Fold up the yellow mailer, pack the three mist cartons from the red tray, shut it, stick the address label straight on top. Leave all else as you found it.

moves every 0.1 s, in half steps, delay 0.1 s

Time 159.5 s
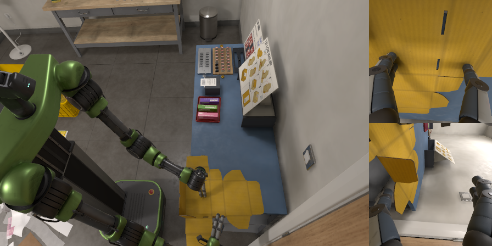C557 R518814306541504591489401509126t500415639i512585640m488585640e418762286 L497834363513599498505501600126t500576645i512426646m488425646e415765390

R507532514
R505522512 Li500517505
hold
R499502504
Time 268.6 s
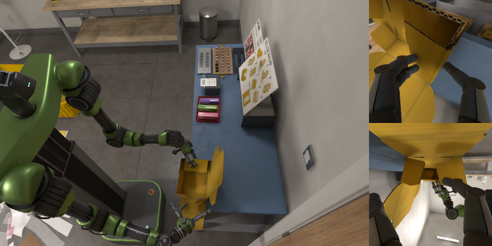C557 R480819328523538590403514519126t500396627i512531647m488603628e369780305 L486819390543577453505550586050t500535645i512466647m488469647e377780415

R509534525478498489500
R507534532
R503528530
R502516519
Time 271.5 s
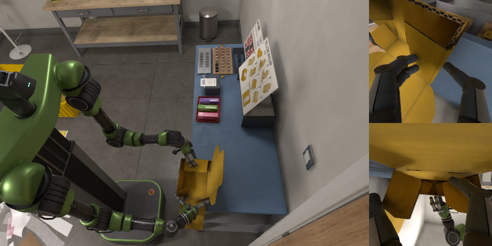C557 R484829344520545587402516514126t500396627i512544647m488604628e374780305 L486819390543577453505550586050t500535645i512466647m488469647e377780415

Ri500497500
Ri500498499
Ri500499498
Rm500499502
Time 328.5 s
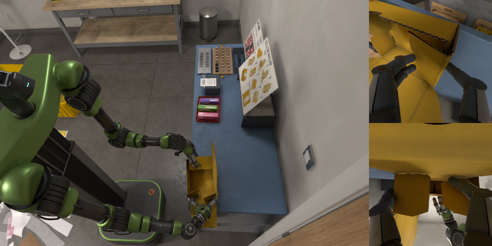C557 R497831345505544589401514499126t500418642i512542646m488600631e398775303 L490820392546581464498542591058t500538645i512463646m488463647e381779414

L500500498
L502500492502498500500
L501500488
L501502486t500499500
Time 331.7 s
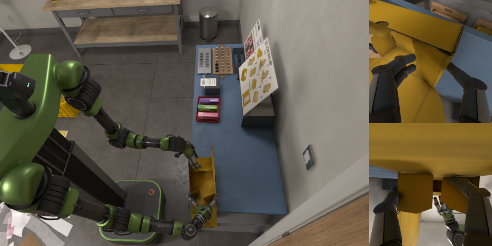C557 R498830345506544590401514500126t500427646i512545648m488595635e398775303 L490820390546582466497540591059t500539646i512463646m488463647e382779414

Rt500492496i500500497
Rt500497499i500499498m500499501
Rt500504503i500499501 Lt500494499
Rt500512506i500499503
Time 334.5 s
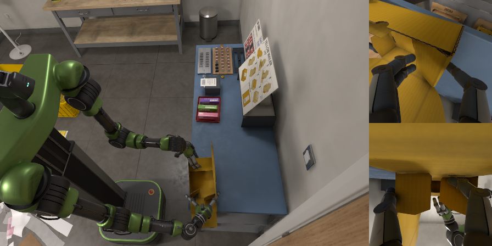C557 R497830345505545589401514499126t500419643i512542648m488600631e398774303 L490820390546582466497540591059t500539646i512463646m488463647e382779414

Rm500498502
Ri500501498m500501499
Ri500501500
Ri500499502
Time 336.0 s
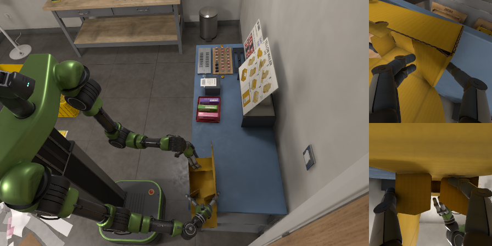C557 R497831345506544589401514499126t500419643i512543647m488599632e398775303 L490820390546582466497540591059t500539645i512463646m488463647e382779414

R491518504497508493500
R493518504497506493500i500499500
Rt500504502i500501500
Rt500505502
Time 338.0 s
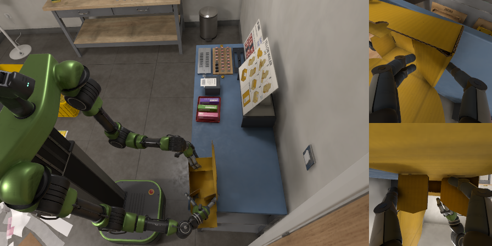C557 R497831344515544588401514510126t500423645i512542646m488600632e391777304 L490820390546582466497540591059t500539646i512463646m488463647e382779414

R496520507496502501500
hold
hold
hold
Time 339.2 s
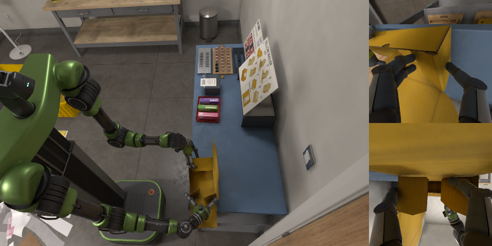C557 R497831344514545588401511511126t500423645i512542646m488600631e392777304 L487821390534584457530534589059t500539646i512463646m488463647e380780415

L494502501504526499500
L494502501502520499500
L496502501500514500500
hold
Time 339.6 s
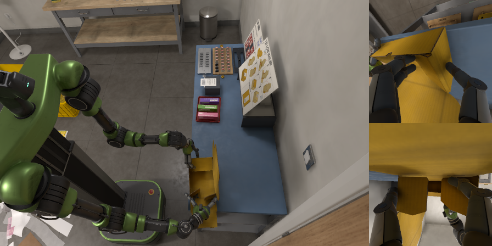C557 R497831344514545588401511511126t500423645i512542646m488600631e392777304 L486821390528585455543531585059t500539646i512462647m488463647e379780415

hold
Lt500494499i500501500
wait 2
L496500499500506500500
L496500499500512500500
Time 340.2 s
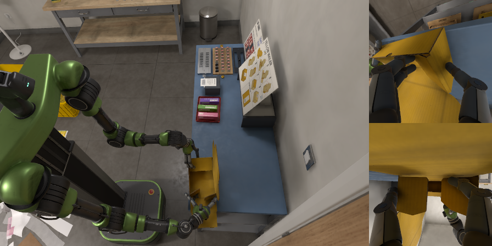C557 R497831344514545588401511511126t500423645i512542646m488601631e392777304 L486821391527585454545531584059t500538645i512462647m488463647e379780415

hold
L498502500i500502500
L498502500
hold
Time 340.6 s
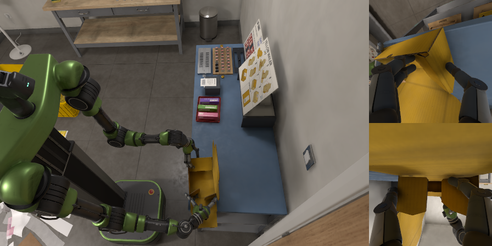C557 R497831344514545588401511511126t500423645i512542646m488602630e392777304 L486821391525585453548531582059t500539645i512462647m488463647e379780415

hold
Ri500501500m500506494 Lt500494500
Ri500502500
hold
R495518505497500495500i500502502
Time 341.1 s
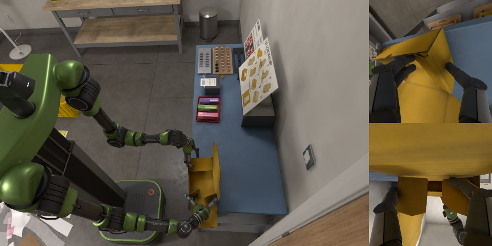C557 R497831344515545588401511511126t500423645i512543645m488605627e392777304 L486821391525585453548531582058t500538645i512463647m488463647e379780415

Ri500501503
Ri500498503m500499500
hold
R492518506
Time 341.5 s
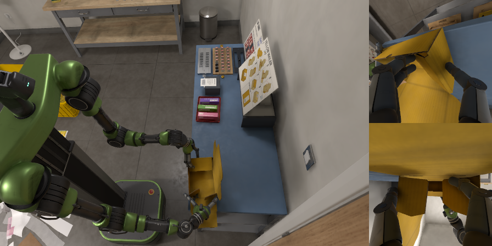C557 R497831344514545588401510511126t500423645i512543646m488605627e392776304 L485821391525585453548531582058t500538646i512463647m488463647e379780415

Ri500500501m500503497
Rm500505495
Ri500501500 Lt500495500
Rm500502498
Ri500500501m500498501
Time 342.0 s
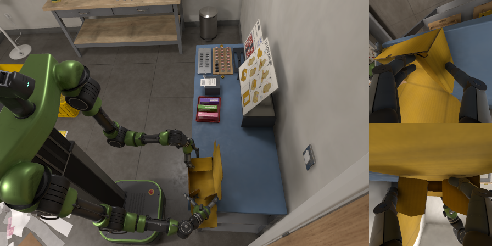C557 R497831344514545588401510511126t500423645i512543646m488607625e392776304 L486821391525585453548531582058t500538646i512463647m488463647e379780415

Ri500499502m500496504 Lt500495499
R492516506495498495500
R492516506491496494500
R494516509487494493500
R494516509485492492500 Lt500496500
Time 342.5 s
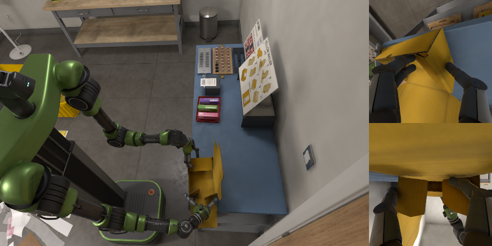C557 R497831344514546588401510510126t500422645i512543646m488604628e392776304 L485821391525585453549531582058t500538645i512463647m488463647e379780415

R494516509487492495500
Ri500499501m500499501 Li500501500
R492518506m500498502 Li500501500
Ri500498501 Li500500501
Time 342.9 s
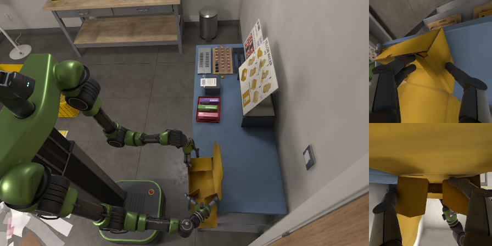C557 R498831345511550586401510507126t500421644i512543646m488604628e393776304 L485821391525585453548531582058t500538645i512463647m488463647e379780415

Rm500499500 Li500499500
Ri500497502m500502498 Li500500499
Rt500501500m500500499
Ri500496502
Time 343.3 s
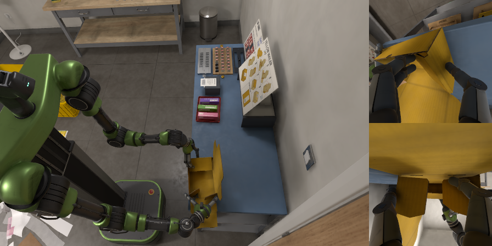C557 R498831345511551585401510507126t500421644i512543646m488605627e393776304 L485821391525585453548531582058t500538645i512463646m488463647e379780415

Rm500498501
Rm500499501 Li500499501
Lt500496500
Ri500498502
hold
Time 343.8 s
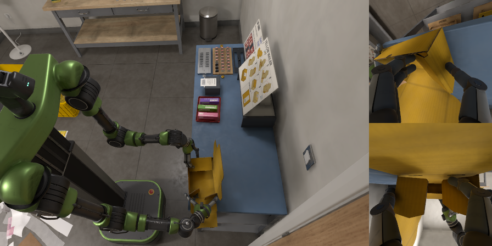C557 R497831345510551585401510506126t500420643i512542647m488603628e393776304 L485821391525585453549531582059t500538646i512462647m488463647e379780415

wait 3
Rt500509504i500501499
Rt500514506
Rt500518507i500502498 Lt500497500
Rt500520507
R488518505496496493500t500520507i500498501m500499502
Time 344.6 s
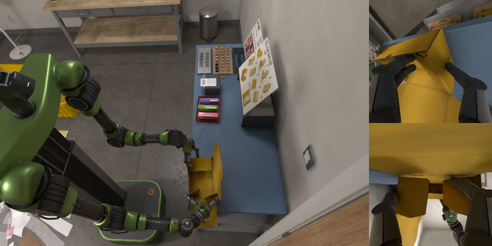C557 R498831345511551585401510507126t500424645i512545645m488603628e393776304 L485821391525585453548531582059t500538646i512462647m488463647e379780415

Rt500517505i500495503m500496504
hold
Rt500495498i500496502m500497503
Rt500491496i500494501m500497503
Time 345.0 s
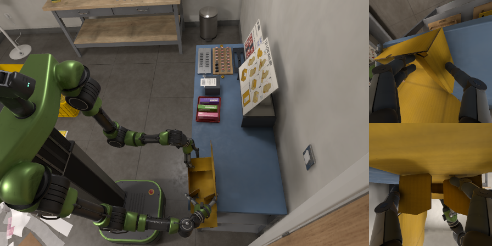C557 R498831345512551585401511507126t500429647i512545646m488604628e393776304 L485821391525585454548531582059t500538646i512462647m488463647e379780415

Rt500489495i500493502m500496504 Li500501500
R493518504t500493496i500494502m500497502 Lt500497499
Rt500500499m500501498 Li500501499
Rt500506502i500498502m500504495
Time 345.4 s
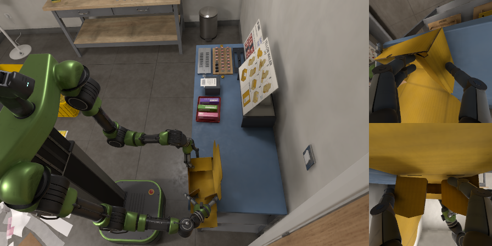C557 R497831345510551585401510506126t500417641i512541646m488603629e393776304 L485821391525585453549531582059t500539646i512463647m488463647e379780415

hold
Rt500516506i500504500m500505495
Rt500520506i500506499 Li500499500
Rt500523507i500506499 Lt500497500
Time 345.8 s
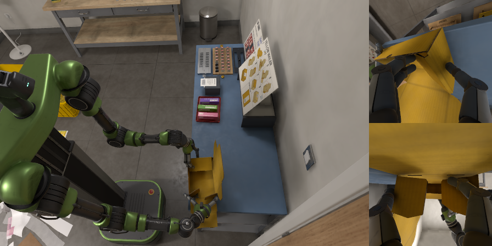C557 R497831345510551585401510506126t500420642i512542647m488605627e393776304 L485821391525585453549531582059t500539645i512463646m488463647e379780415

Rt500525505m500500499
Rt500525505i500501501
Ri500497502
Lt500498501i500500501
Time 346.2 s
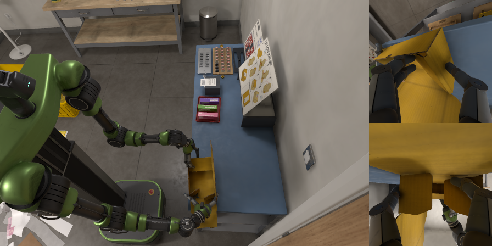C557 R498831345512551585401511507126t500432646i512547645m488608624e393776304 L486821391525585453548531582058t500538645i512462646m488463647e379780415

hold
hold
hold
R486520505497496497500 L501500496498490500500
R486520507496496499500 L502500492498478500500
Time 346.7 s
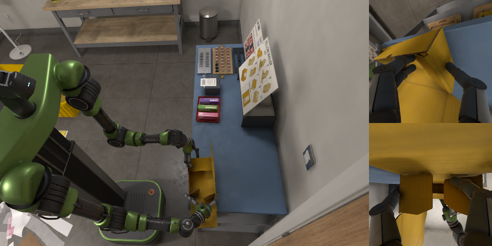C557 R498831345511551585401511507126t500432646i512547646m488607624e393776304 L486821391525585453548531582059t500538646i512463647m488463647e379780415

R486522507496494501500 L504500491496464501500
R484522506496494501500 L509500490493458503500
R484522506496494501500 L512498493491452502500
L514498493489448502500
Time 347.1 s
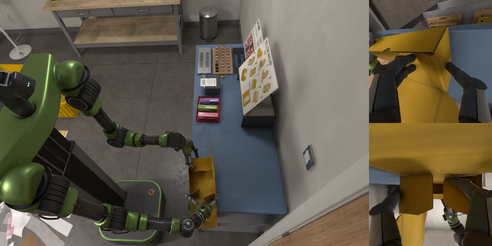C557 R498831345510551585401510506126t500433646i512546647m488606626e394776304 L487821390533584457531533589059t500539646i512463647m488463647e379780415

L516496494487444501500
L515496495485446501500
L511496496489460502500t500497499
L507498497t500496499
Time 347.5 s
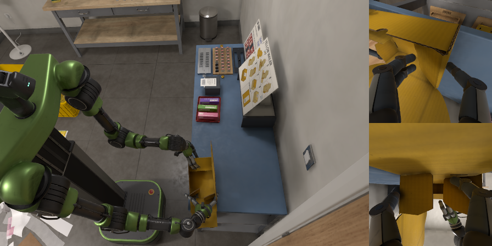C557 R498831345510551585401510506126t500433646i512546647m488606626e394776304 L489820390545582464502539592060t500540646i512463647m488463647e381780414

hold
hold
hold
L501498494
L502498492t500495500
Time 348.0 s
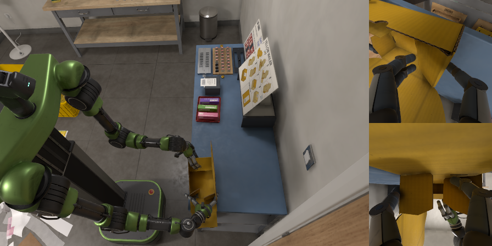C557 R498831345510551585401510506126t500433646i512546647m488606626e394776304 L490820390546582466496541591060t500539645i512463647m488463647e382779414

L500498492
hold
L501500494
L501500494
Lt500493499
Lt500492499
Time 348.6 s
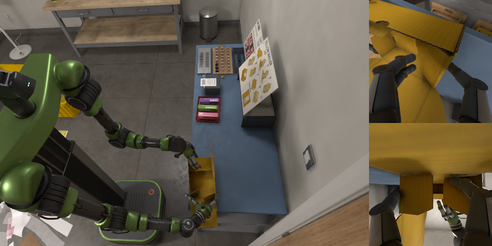C557 R498831345510551585401510506126t500433646i512546647m488606626e394776304 L490820389546582466496540591061t500541646i512463647m488463647e382779414

Rt500497502i500493500m500501499
Rt500502503i500489499m500502497
Rt500505504i500487499 Lt500491500
Rt500503503i500488500m500502498
Rt500502502i500488501m500503497
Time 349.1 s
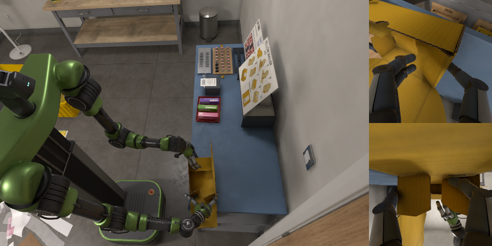C557 R498831345509551585400509505126t500426646i512543646m488605626e394776304 L490820389546582466496540591061t500541645i512463647m488463647e382779414

Rt500502501 Lt500490499
hold
R495518505 Lt500489499
hold
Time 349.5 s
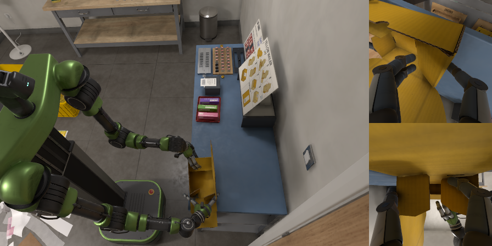C557 R497831345508552585400508505126t500422645i512541646m488608624e394776304 L490820389546582466496540591060t500540646i512463647m488463647e382779414

hold
R497518505 Lt500489499
R499518506
Ri500502501m500495506 L501500496
L500500498t500488499
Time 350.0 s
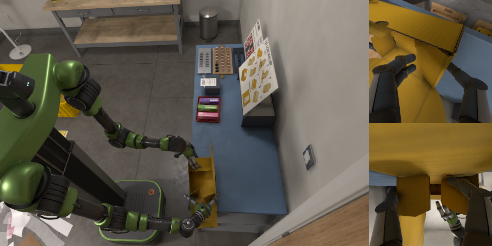C557 R497831345507552585400507504126t500422645i512542646m488608624e394776304 L490820389546582466496540591060t500540646i512463647m488463647e382779414

Ri500503501 L502500500
R495518505t500502501 L501498502
Ri500500502
Ri500498502 L500498498
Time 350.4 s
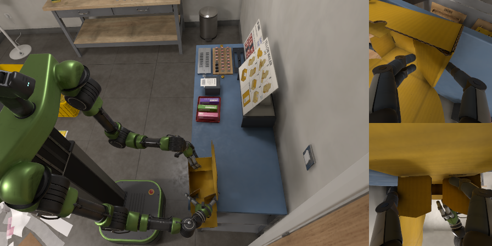C557 R498831345507552585400507504126t500424646i512544646m488603629e395776304 L490820390546582466496540591057t500537646i512463647m488463647e382779414

Ri500497503
Lt500493499
hold
Lt500494499
R492520506499498494500
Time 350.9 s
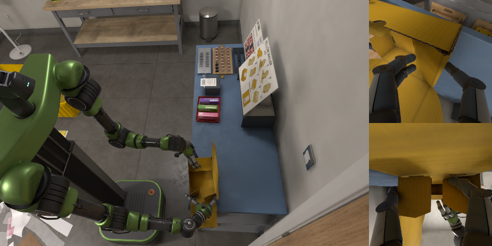C557 R498831345507552585400507504126t500423646i512544647m488603629e395775304 L490820390546582466496541591056t500536646i512463647m488463647e382779414

R493520504504498493500 Lt500495499
R493520504508498492500 L500498498
R492520506510498492500 Lt500495499
R492518506508500492500 Lt500495499
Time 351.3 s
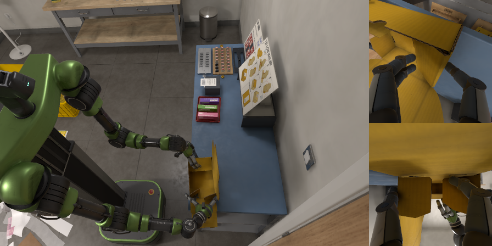C557 R498831345506549587400507503126t500423646i512544647m488603629e397775304 L490820390546582466496541591057t500537645i512463647m488463647e382779414

Lt500496499
R492518508500500492500 L500498500
R492518508i500498499 Lt500496499
Ri500496498
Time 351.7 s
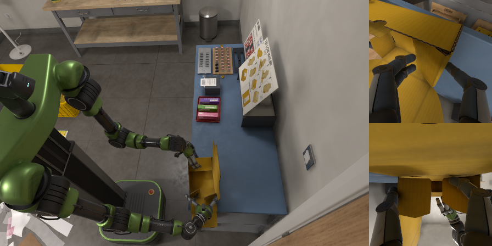C557 R498831345506545589400507503126t500423646i512544647m488603629e398775303 L490820390546582465496541591057t500537645i512463647m488463647e382779414

hold
Ri500494498 Lt500497500
Ri500492501
R491516504i500490503 Lt500498500
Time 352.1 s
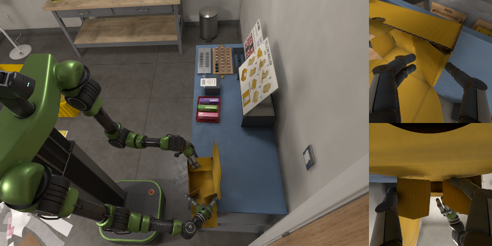C557 R498831345507545589400508503126t500422645i512544644m488603629e397775303 L490820390546582465496541591057t500537645i512463647m488463647e381779414

R489516504 Lt500498500
R488516505i500498502 Lt500498500
Ri500498502
R490516506
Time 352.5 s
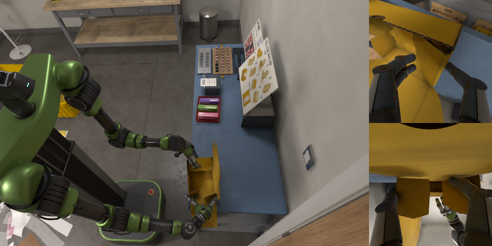C557 R498831345506545589400507503126t500421645i512543646m488603629e397775303 L490820390546581465496541591058t500537645i512463647m488463647e382779414

Rt500503502i500498503 Lt500499501
L500500500
Lt500499500
Ri500499502
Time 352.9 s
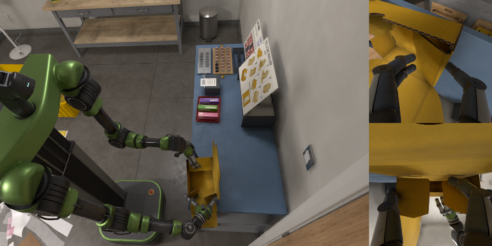C557 R497831345506545589400508503126t500420644i512542647m488603629e397775303 L490820390546581465496541591058t500538646i512463647m488463647e381779414

hold
hold
R492516508490500491500
R491516510484500490500
Lt500499500
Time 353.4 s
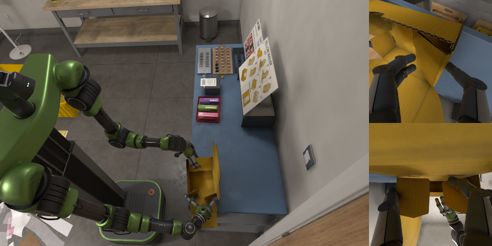C557 R498831345506546589400508503126t500421644i512542647m488603629e397775303 L490820390546582465496541591058t500538645i512463647m488463647e382779414

R490518508490500491500i500500499
Ri500500498
Ri500501497m500498502
Rm500496504
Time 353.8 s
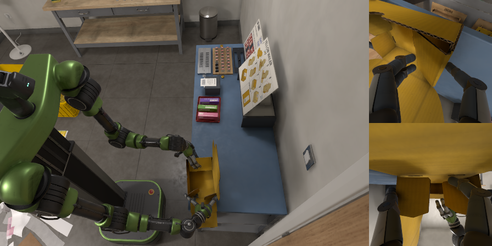C557 R498831345507550586400508503126t500420644i512543646m488604627e395776304 L490820390546581465496541591058t500538645i512463647m488463647e382779414

Ri500501500m500494505
Ri500501503m500492508
Ri500497503m500491508 Lt500499500
Lt500499500
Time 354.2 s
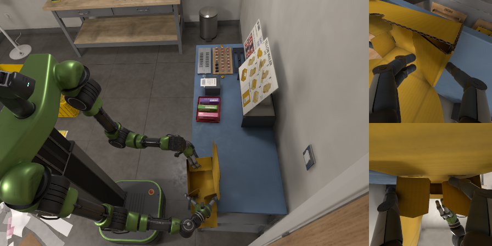C557 R497831345508550586401509504126t500420644i512543645m488603629e395776304 L490820390546581465496541591058t500538645i512463647m488463647e382779414

Lt500499500
Lt500499500
Lt500499500
Lt500499500
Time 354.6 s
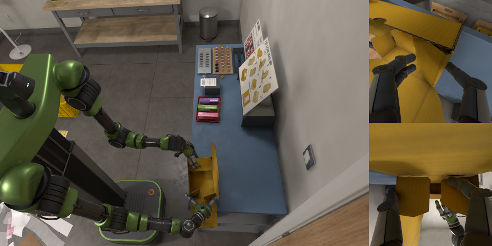C557 R497831345507550586400509503126t500420644i512541646m488600631e395776304 L490820390546581465496541591058t500538646i512463647m488463647e382779414

R494516507490498491500 Lt500499500
R494516507481498491500 Lt500500499
R494516507480498491500 Lt500500499
R494516507 Lt500499500
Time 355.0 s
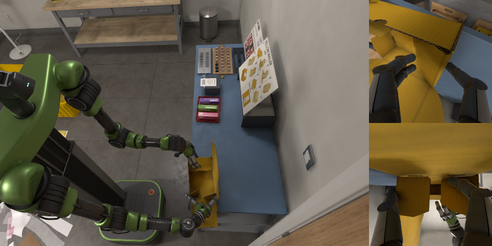C557 R497831345507553584400509503126t500420644i512542646m488600632e394776304 L490820390546581465496541591059t500539645i512463647m488463647e382779414

Lt500499501
Ri500502501m500504496
hold
Ri500503501m500502497
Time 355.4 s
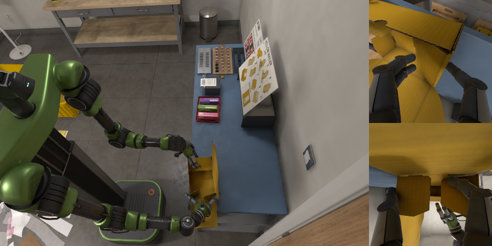C557 R498831345508556583400509503126t500420644i512542646m488602630e393776305 L490820390546581465496541591059t500539646i512463647m488463647e382779414

Ri500503501m500499500
R491518504494496492500
Ri500502502m500503498 Lt500498500
L499504496510500500500
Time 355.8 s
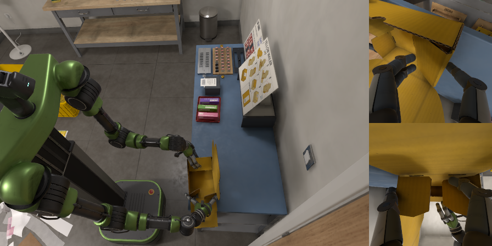C557 R498831345508556582400509504126t500420644i512543646m488602629e393776305 L490820390546581465496541591059t500539646i512463647m488463647e382779414

L496510489525498500500
L495516485537498501500
L497518485543498502500
L498514489534500502500t500498499
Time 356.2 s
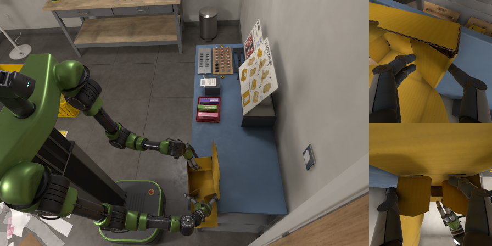C557 R498831345508557582400509503126t500420644i512543647m488607625e393776305 L489822389547586477496528596060t500540646i512463647m488463647e383779413

Lt500497499
L499504496508500500500
hold
Lt500495500
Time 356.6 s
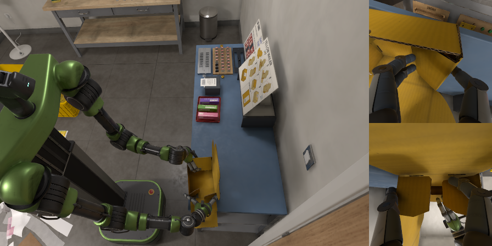C557 R498831345508557582400509503126t500420644i512543647m488607625e393776305 L489823388546588488495516599061t500541645i512463647m488463647e385779411

hold
L498502500502500500500t500499500i500505500m500505500
R490518506495496488500 L498504500506500501500
R490518506493496488500 L498506500510500500500t500500501i500505500m500505500
L499510504512500501500i500506499m500506499
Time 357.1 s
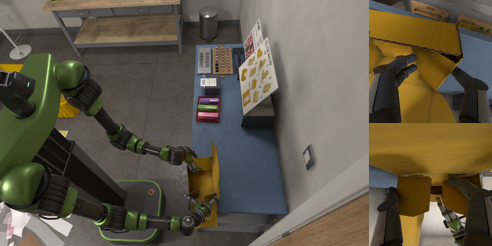C557 R498831345508557582400509503126t500420644i512543647m488607625e393776305 L489823388546588490495514599058t500541645i512465647m488466647e385779410

L498514508514500501500i500506500m500506500
L500516510512500501500t500500499i500506500m500505500
L499514512510500500500t500500499i500499500m500505500
L499512512508500500500m500505500
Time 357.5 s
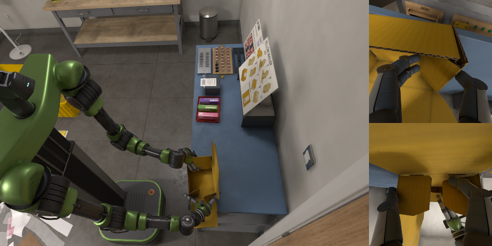C557 R498831345509558581401510503126t500420644i512543647m488607625e393776305 L489825389545589496495507600053t500541646i512471647m488472647e386779410

L499510514m500505500
L499510514m500505500
L499510514500500500500m500505500
L499510514498500500500t500494500i500505499m500505499
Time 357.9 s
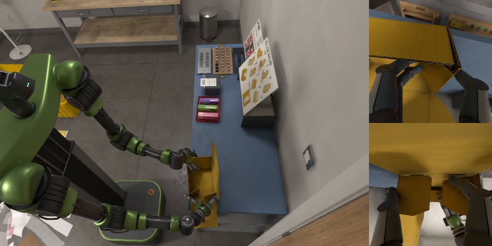C557 R498831345509558581401510503126t500421644i512543647m488607625e393776305 L489827391545589499495503600052t500541645i512468647m488477647e386779410

L499508514
L499506514t500494499i500505499m500505498
L499504514t500495499i500505499m500506498
L499502512498500500500t500495500i500505500m500507499
